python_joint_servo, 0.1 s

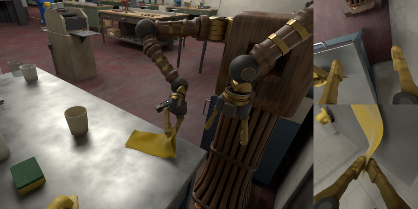R joints 93 53 46 126 -20 49 -110, 485 -176 912, 82 36 -45, -58 54 -61, 3. L joints 130 -10 37 95 -34 -43 58, 430 -11 965, -1 0 -100, 0 100 0, 100. Torso joints 431. Camera 934 76 1335, -70 -49 -52, -60 80 4
right.servo_j([1.620, 0.926, 0.797, 2.201, -0.347, 0.860, -1.923])
right.gripper.move(0.003)
left.servo_j([2.261, -0.170, 0.643, 1.651, -0.600, -0.748, 1.016])
left.gripper.move(0.100)
torso.move(0.431)

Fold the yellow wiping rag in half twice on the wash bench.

right.servo_j([1.440, 1.136, 1.054, 2.154, -0.501, 0.652, -1.343])
right.gripper.move(0.005)
left.servo_j([2.260, -0.170, 0.643, 1.651, -0.601, -0.748, 1.016])
